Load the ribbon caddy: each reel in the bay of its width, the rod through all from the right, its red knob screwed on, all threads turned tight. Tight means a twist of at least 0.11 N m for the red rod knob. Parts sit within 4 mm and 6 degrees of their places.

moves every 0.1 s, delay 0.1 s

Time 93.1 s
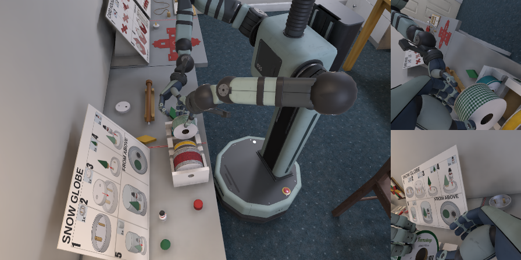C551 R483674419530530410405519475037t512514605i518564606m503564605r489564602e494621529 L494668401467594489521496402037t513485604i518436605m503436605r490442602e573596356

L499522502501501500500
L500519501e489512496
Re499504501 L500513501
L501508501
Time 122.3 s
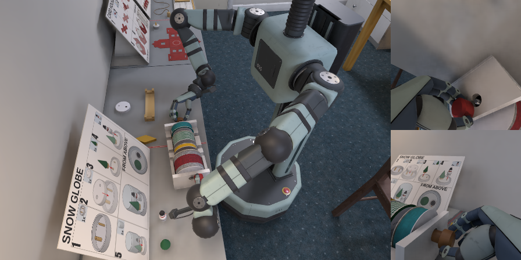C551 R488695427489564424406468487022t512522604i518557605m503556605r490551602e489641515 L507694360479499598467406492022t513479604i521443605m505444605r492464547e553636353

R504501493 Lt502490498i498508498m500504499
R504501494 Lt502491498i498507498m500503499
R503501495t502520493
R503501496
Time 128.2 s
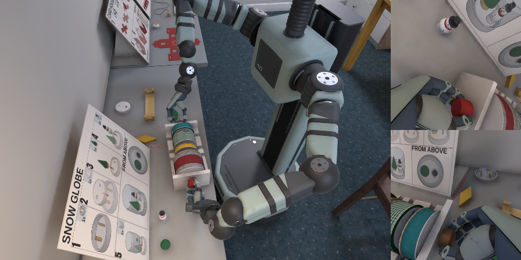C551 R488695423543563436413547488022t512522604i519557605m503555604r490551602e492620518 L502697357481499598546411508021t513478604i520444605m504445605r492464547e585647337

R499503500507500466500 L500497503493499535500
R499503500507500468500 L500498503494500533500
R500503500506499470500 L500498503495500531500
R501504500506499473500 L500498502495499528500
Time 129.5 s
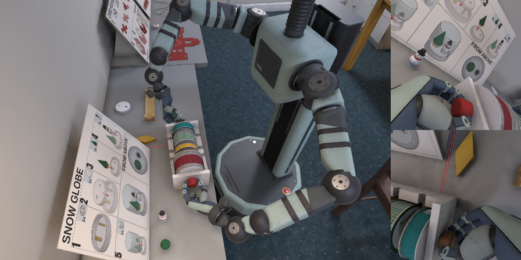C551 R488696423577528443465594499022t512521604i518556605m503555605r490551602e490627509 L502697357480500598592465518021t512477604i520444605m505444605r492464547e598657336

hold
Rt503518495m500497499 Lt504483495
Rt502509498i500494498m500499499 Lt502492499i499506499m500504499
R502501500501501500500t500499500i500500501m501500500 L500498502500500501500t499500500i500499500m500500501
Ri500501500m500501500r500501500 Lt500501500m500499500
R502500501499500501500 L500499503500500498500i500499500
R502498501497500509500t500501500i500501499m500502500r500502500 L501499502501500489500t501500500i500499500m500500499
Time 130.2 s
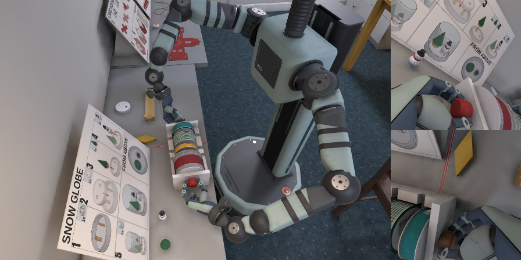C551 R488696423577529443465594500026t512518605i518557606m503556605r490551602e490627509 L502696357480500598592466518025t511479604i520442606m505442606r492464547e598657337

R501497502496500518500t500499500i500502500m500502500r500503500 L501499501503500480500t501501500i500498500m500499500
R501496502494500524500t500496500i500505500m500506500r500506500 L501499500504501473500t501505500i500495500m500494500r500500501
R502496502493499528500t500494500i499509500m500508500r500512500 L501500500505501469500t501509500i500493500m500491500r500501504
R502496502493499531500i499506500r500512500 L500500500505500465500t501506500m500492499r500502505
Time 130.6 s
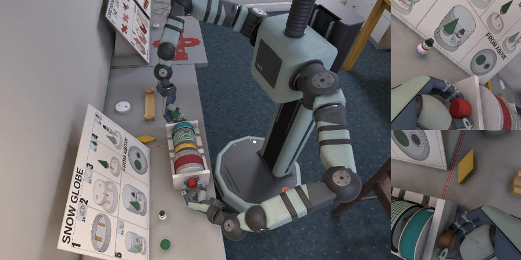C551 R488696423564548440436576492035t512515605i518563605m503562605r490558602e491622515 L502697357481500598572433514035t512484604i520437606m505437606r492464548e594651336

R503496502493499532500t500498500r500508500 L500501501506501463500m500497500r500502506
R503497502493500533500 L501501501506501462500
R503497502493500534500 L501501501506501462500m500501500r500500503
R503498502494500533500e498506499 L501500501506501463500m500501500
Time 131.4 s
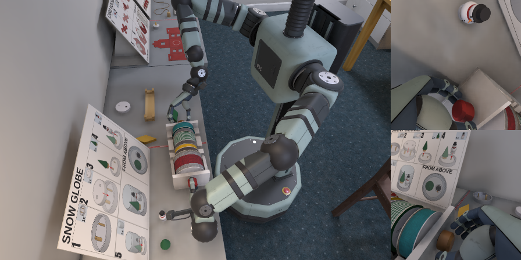C551 R489695423509571430402496483041t512513605i517566605m503566605r490566602e491622517 L501697356480500598482402497041t512487604i520434606m505434605r492466555e557638349

R502499501497500515500e497523501 L502499502503501483500
R502499500498500511500e496521500 L502499502502501488500e492510509
R501499501498500509500e497518494 L502500502502500490500
R502499500498500509500e497517483 L502500501502500491500e496512505
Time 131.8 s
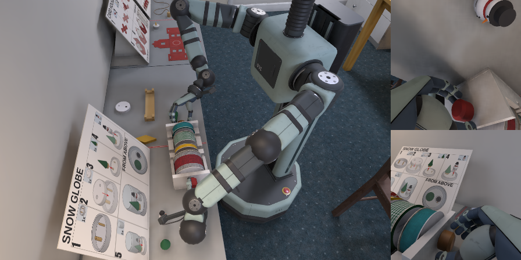C551 R489695423493569428405473483041t512513605i517566605m503566605r490566602e489633516 L502697357481501598457410492041t512487604i520434606m505434605r492466555e548643357

R500499501498501508500 L501500501502500493500
L501500501501500496500
R500499501
hold
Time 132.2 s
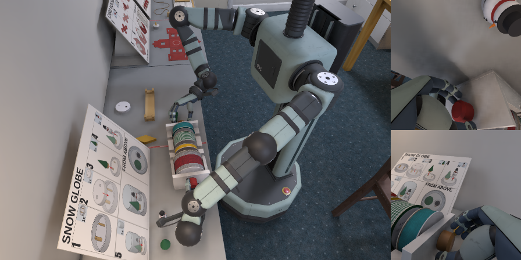C551 R489695423488567427407466484041t512513605i517566605m503566605r490566602e488636510 L501697356482500598451414491041t512487604i520434606m505434605r492466555e547645358

L502498502
hold
hold
R504501500500499500500t500505500i500497500m500497500r500497500 L502498500500501500500t500497500i500504500m500503500
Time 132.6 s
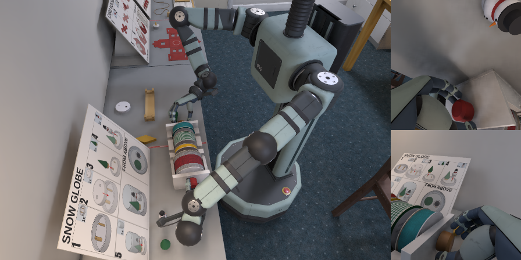C551 R489695423488567427407466485041t512513605i517566605m503566605r490566602e488636510 L501697356481500598451413491041t512487604i520434606m505434605r492466555e547645358

R506502499499499500500t500508500i500493500m500494500r500493500 L503498498t500493500i500507500m500507500e503503498
R505502499t500511500i500491500m500491500r500490500 L502498499500501501500t500490500i500510500m500510500e504500496
Rt500510500i500490500m500489500r500489500 Lt500489500i500506500m500511500
Rt501502500i500499500m500501500r500496500 Lt500492500i500506500m500505500
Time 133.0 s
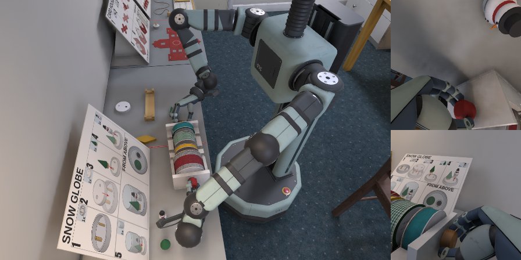C551 R490696423488566426407466484026t512520605i517559606m503559605r490558602e488638508 L502696355483500599451413491025t512480604i520442606m505442606r492466555e548645357

R503500501t501510497i500496498m500501499 L502500502499500501500t500498499i499504499m500501499
R503500500500499497500t502517494i500492497m501499498 L502500501499500504500t501490497i498507498m500504497r500500498e506494493
R502499500501499493500t501512496i500493498e502479520 L502499501499500508500t502482494i498509497m500508496e509490490
R501499501502500491500t501513497i500490498m500494499r500498500e503477521 L502498502498500510500t503480494i499509497r500500497
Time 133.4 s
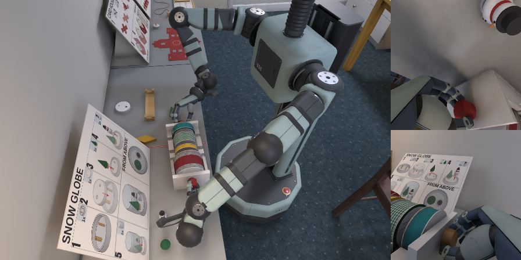C551 R490696422491567426406469483024t513523604i517560605m503560605r490556602e488637509 L502697355483500599455411492023t512480604i520444605m505445605r492466554e550643355

R501499502502500491500i500489498e503484517 L501499502498500510500t502480494i499511497m500508497
R500500503502499490500e504486509 L501499501498500511500r500500498
R498500502503499484500t502513497i500491498m500496499 L501500501497500517500r500500498
R497500502504500479500 L502500502496500523500r500500498
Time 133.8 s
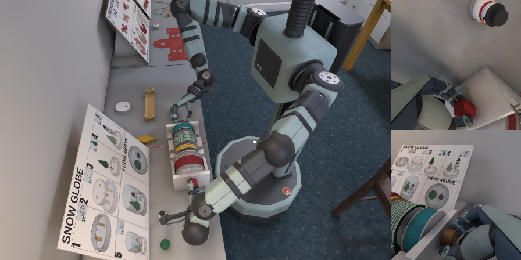C551 R490695422502569428403484482024t512522605i518559605m503558605r490554602e490629516 L502697355483500599470405495021t513479604i520445605m506445604r492466551e554638351

R496500502506501475500t502515496i500490498 L503500502496500528500
R496501501507500471500t502517494i499489497m501495498 L503500501495500533500m499507498r500500498
R496500500506500467500t502519494i499488497 L502500501494499536500
R496500501506500465500t501513497i499491498m500496499 L501500501494499538500
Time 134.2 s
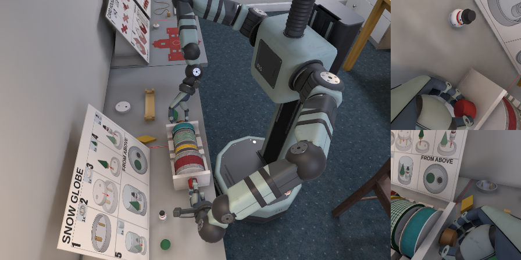C551 R489696422530568433405524483024t512522604i518558605m503558605r490554602e492621517 L503697356483500599515401502021t513479604i520445605m505446605r492466549e570636342

R496501501506500465500t502515496i500490498 L502500501494499539500r500499499
R496501501506500466500t502517495i500489497m500495498 L502500500494499538500
R497501501506499467500t502519494i499488497 L502500500494500537500
R498502501506499469500 L502500500495500535500
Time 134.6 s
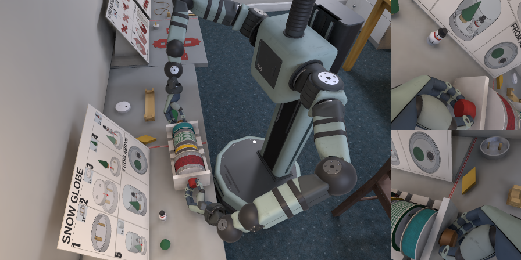C551 R488695422561550438430570488024t512522604i518558605m503558605r490554602e492621517 L503697356483500599565425512021t513479604i520445605m505446605r492465548e588643336

R498503501505500472500 L502500500496500532500t500480494r500499499
R499502501504500475500 L503500500496499528500
R499502502502499483500 L503501500497500520500
R500501502501499492500 L503501500499500509500
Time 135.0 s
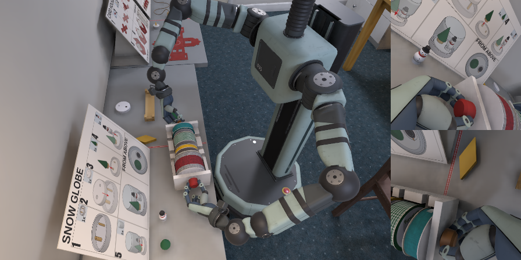C551 R488695422576527441463593494024t512522604i517558605m503558605r490554602e490626511 L503698356482501598591462517021t513479604i520444606m505446605r492464547e594651336

hold
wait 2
Rt501509497i500494498m500497499 L502500500500501500500t500490498i499506499m500504499
Rt500501500i500499500m500499500 Lt500499500i500501500m500501500
Rt500499500i500501500m500501500r500501500 L501500501t500501500i500499500m500499500
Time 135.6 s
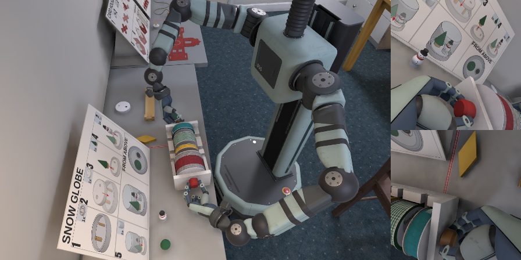C551 R488695422578524442467594495024t512522604i517559605m503558605r490554602e490628510 L503698355482500598593466517022t513479604i520444606m505445605r492464547e594653336

R501500502499500502500 L501500501501501498500
R502499502498500510500t500499500i500501500m500501500r500502500 L501500501502500489500t500500499i500499500m500499500
R502499502496499519500i500501500m500501500r500502500 L501499502504500479500t500500499i500499500m500499500
R502498502495499525500t500495500i500505500m500505500r500506500 L501498502505500473500t500504500i500495500m500495500
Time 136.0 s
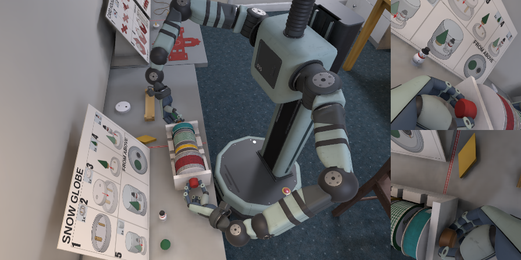C551 R488696422576528441461592494028t512520604i518561606m503560605r490555602e490626511 L503698355482500598590460516025t513481605i520442606m505444605r492464547e594652336

R503498502494499528500t500493500i500506500m500507500r500509500 L500498502505500469500t500508500i499491499m500492500r500501504
R503497503494499531500i500504500m500505500r500509500e504491514 L500498502505500465500t500506500i500493499m500492499
R503498503494500532500i500501500m500502500 L500498502505500463500t500503500m500495500r500500505
R503498502493500534500 L500498501506500462500r500501505
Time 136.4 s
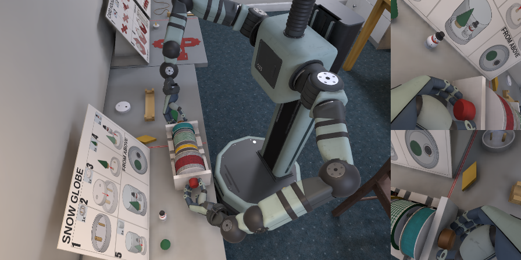C551 R488696423560552439428567486039t512514605i518566606m503566605r490563602e492621517 L503697356481499598563423511039t513487604i520435605m505437605r492465550e590643335

R504498502493500535500 L499499501506501461500
R505499502494500534500 L499499501506501461500i500501500
R505499501494500533500 L499499502506501463500r500500501
R504499501494500528500 L500499502506501468500m501500500
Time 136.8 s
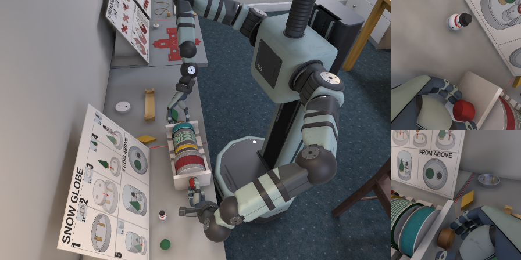C551 R489696423529569434404522480040t512513605i518566606m503566605r489566602e492620519 L503697355481500598510401502041t513488604i520434605m505434605r492466555e573636340

R504500501494501523500 L500498502505501474500
R504500501495501520500e494531504 L500499502504500478500
R503500502496500516500e496532504 L501499502503500482500
R501499501497500513500e497531500 L501499502503501486500
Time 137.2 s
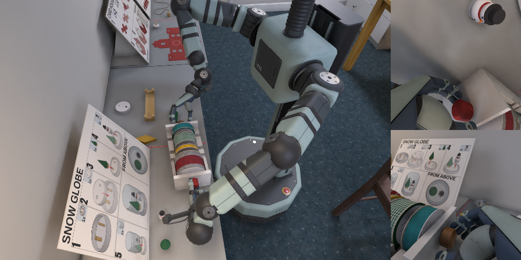C551 R490696423503569428403484480040t512513605i518566606m503566605r490566602e490630519 L502696355480499598469405493041t513488604i520435605m506434605r492466555e556637350

R501499500497500512500e497533493 L501499502503501488500
R500500501498501510500 L501500502502501490500
R499500502499501506500
L502499501500500499500
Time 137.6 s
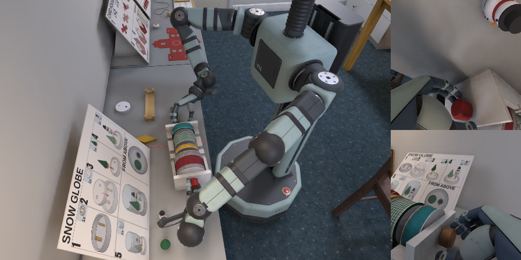C551 R490696423491567426407467481040t512513605i518566606m503566605r490566602e489642516 L502696356481499598451413490041t513488604i520435605m506434605r492466555e550643355

hold
R502500501
hold
hold
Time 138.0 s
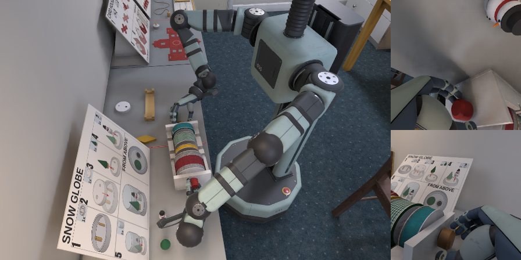C551 R490696423490566426408465482040t512513605i518566606m503566605r490566602e489643516 L502696356481499598450414490041t513488604i520435605m506434605r492466555e549643355

hold
hold
L501498502
R501499500
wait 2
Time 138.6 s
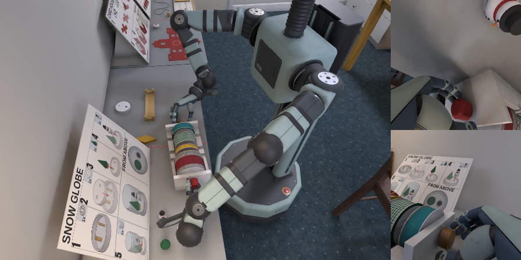C551 R489696423490566426408465482040t512513605i518566606m503566605r490566602e489643515 L502696356481499598451414490041t513488604i520435605m506434605r492466555e549643355

hold
R503500500t500504500i500496500m500497500r500497500 L504500501t500497500i500503500m500503500
R504500499t500507500i500493500m500494500r500493500 L506501500499499500500t500494500i500506500m500507500e506496495
R504499499t500510500i500490500m500491500r500490500 L505500499t500491500i500509500m500510500
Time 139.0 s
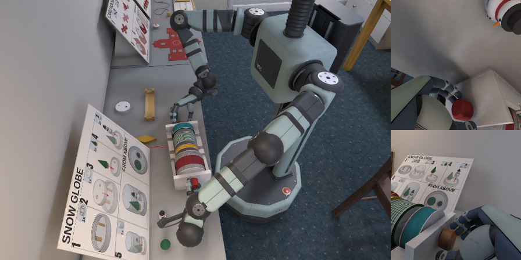C551 R490696423490566426408465482037t512515605i518564606m503565605r490564602e489643515 L502697356481500598450414490037t513486604i520436605m506436605r492466555e550643355

R502499500t500510500i500493500m500489500r500489500 L503499500499500501500t500489500i500510500m500511500
Rt500504500i500498500m500495500r500494500 Lt500491500i500504500m500506500
R502500501499500499500t501504499i500495499m501500499r500497500 Lt500498499i499500500m499502499
R502500500500500495500t501512496i500491497m501498498 L501499502499500505500t501490497i499504499m499505497r500500499
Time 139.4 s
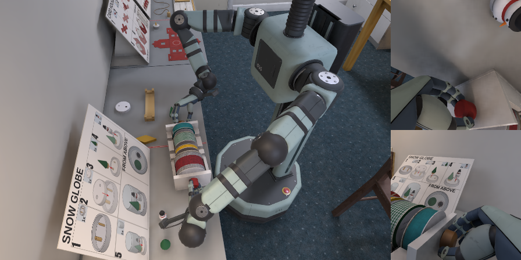C551 R490695422490566426408466482026t512520605i518559606m503558606r490553603e489643514 L503697355481500598451413491024t513480605i521443606m506444606r492466555e551641354

R502500500502499491500t502519493i500487496m500495497e502474513 L501500502498500510500t501483495i498508498m499509496r500500497
R501500501502499490500t502520493e503472510 L502499501498500512500t502480494i499509497m500509496
R500500501502500489500t502518495 L502499501498500512500t501480494i499509497m500510496r500500498
R499500501504500485500t501512497i499491498m501496499e503475499 L501500501497500516500r500500498
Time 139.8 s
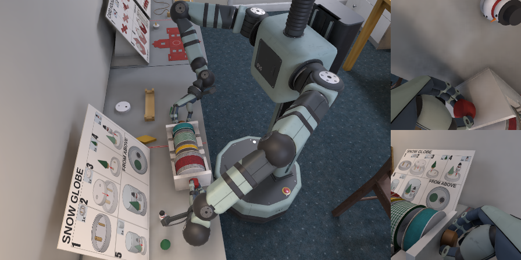C551 R490695422499568426404477481023t513522604i518557605m503559605r489553603e489635518 L503697356481500598464407493022t513479604i520444605m505445605r492466552e555638351

R498500502505500481500 L501500501496500521500t500486496i499506498m500506498r500500498
R497501502506500477500t502515496i499490497 L502500501495500526500i499506499r500500498
R496501502506500472500t502517495i499488497m500495499 L502500501494499531500t500485496r500500498
R496502502507500468500t502518494m500494498 L501499501493499535500t500483495i499507498m500506498r500500498
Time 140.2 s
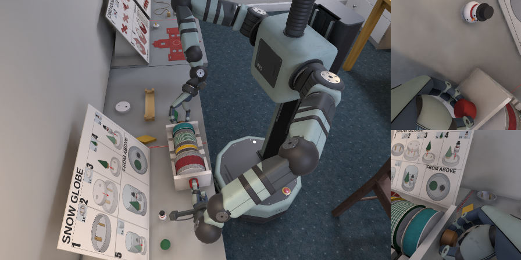C551 R489695422520570431402508480023t513522604i518558605m504559605r489553603e491625519 L503697356481500598497400499022t513480604i520445605m505446605r492466550e566634344

R497502502508500466500 L501499501493500538500t500481495i499508498m500507498r500499498
R497502502508500465500 L501500501493500539500t500480494i499509497m500508497
R498502501507499465500 L501500500493499538500r500499499
R498503501506499466500 L502500500494499537500
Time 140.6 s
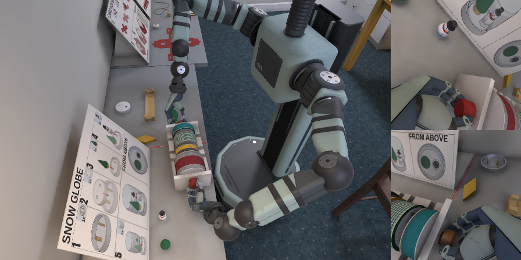C551 R489695422553558438419557484023t513523604i518558606m504559605r489553603e492621518 L503697356481500598550414510021t513479604i520444605m505446605r492465548e585639336

R498503502506499468500 L502500500494500536500r500499499
R498502502506499471500 L502500500494500533500
R499502502505500475500 L502500500495499529500
R500501502503500480500 L503500500497499523500
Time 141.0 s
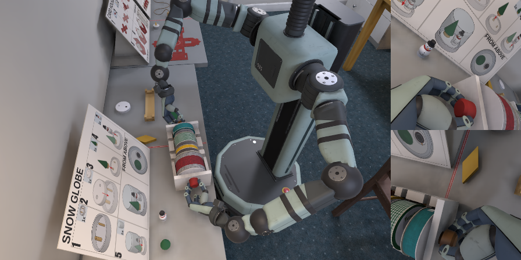C551 R488695422575534442453588491023t513523604i518558606m504559605r489553603e490625513 L503698356481501598585451517021t513479604i520444605m505446605r492464547e594647335

R500500502501499489500 L503500500498500513500
Rt500517495
R501500502500500500500
hold
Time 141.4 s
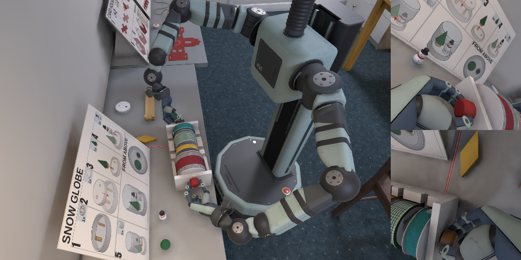C551 R488695422579524443467594493023t513523604i518558606m504559605r489553603e489628510 L504698356480501598592466519021t513479604i520444605m505446605r492464547e595652336

hold
R501499501500500500500
hold
hold
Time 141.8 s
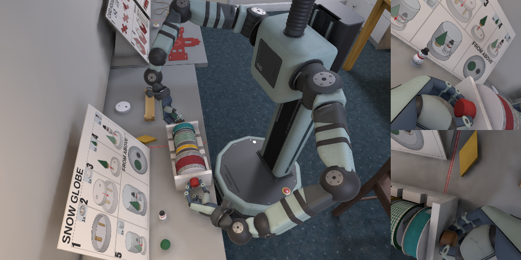C551 R488695422578524443467594494023t513523604i518558606m504559605r489553603e489628510 L504698356480500598592466519021t513479604i520444605m505446605r492464547e595652336

hold
R501500502t501513497i500491498m500495499 Lt500485496i499507498m500506498
R501500502499499501500t500504499i500497499m500498499 Lt500495499i500502499m500502499
Rt500499500i500501500m500501500 Lt500501500i500499500m500499500
R501500502499499503500r500501500 L501500500501500498500
R501499502497499511500i500501500m500501500r500502500 L501500500502500489500t500501500
R502498501496499519500t500499500m500501500r500502500 L501499501504501480500i500499500m500499500
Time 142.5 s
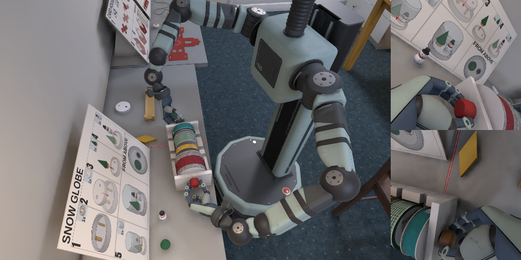C551 R488696422578526443464593493027t513521604i518559606m503560605r489553603e489628510 L504698356480500598591463519025t513481604i521443605m505444605r492464547e595652336

R503498502495500525500t500497500i500503500m500503500r500504500 L501497502505500473500t500502500i500497500m500497500
R503498502494500528500t500492500i499506500m500506500r500508500 L500498502506500468500t500506500i500492500m500491500r500501502
R503497503494500531500i499506500m500506500r500509500 L500498501506501465500t500507500m500491500r500501504
R503497502494500533500m500503500r500508500 L499498501506501463500t500504500r500501504
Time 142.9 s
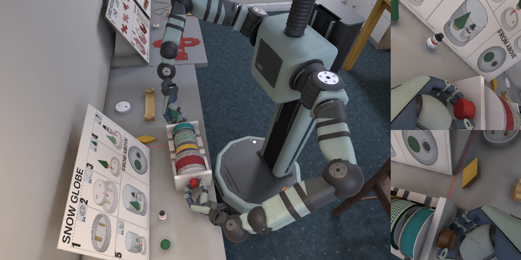C551 R488696423564549440432572486036t513516604i518564606m503565605r489560603e491623516 L504697356480499598567427513034t512485604i521437605m506438605r492464548e593644335

R504498502493500534500i500501500 L499498501506500462500r500501505
R505499502493500534500m500499500e500503505 L500498502506500462500i499500500r500501504
R505499502493500534500 L500498502507501462500r500501504
R504498501493500533500 L500499502507501463500
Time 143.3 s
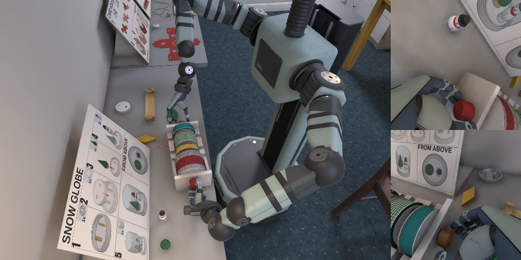C551 R489696423534568435406528480041t513513604i517566606m503566605r489566603e492620519 L503697356479500598517402503040t512487604i520435605m506434605r492466554e579636338

R504499501494500528500 L500499502506501468500
R504500501494500523500t500501500 L500499501505501474500
R504500501495500520500 L500499501504500478500
R503499502496501517500e496533503 L500499502503500482500
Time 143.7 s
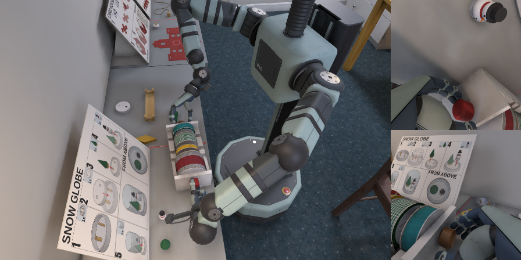C551 R490696423506570429403487479041t513513604i517566606m503566605r489566603e490627519 L503696355479500598472404494040t512487604i520435605m506434605r492466556e561635347

R502499501497501514500e496535499 L501499502503501486500
R501500501497500512500e498535493 L502500502503501487500
R500500501497500510500 L501500502502500490500
hold
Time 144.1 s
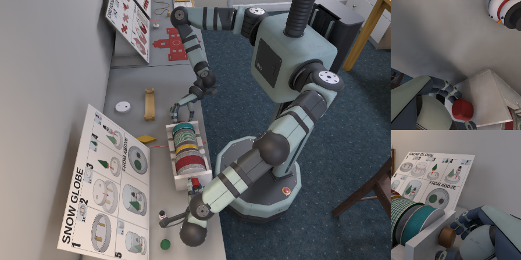C551 R490696423491567426408467481040t513513604i517566606m503566605r489566603e489644517 L502696356480500598451414490040t512487604i520435605m506434605r492466556e551641354

L502499501
hold
hold
R501499500t500503500i500495500m500496500r500496500 L503500502500501501500t500496500i500503500m500504500
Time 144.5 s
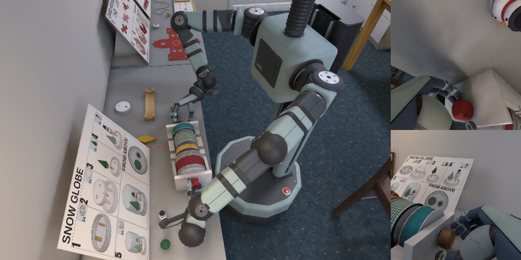C551 R490696423490566426408465481040t513513604i517566606m503566605r489566603e489645517 L503696356479500598450414489040t512487604i520435605m506434605r492466556e551641354

R501499499500501500500t500507500i500492500m500493500r500492500 L505500502t500493500i500507500m500507500
Rt500510500i500490500m500490500r500490500 L505500502499501501500t500490500i500509500m500510500
Rt500511500m500490500r500494500 L503499501t500489500i500510500m500511500
Rt500501500i500498499m500495500r500494499 Lt500497499i500501500m500502499
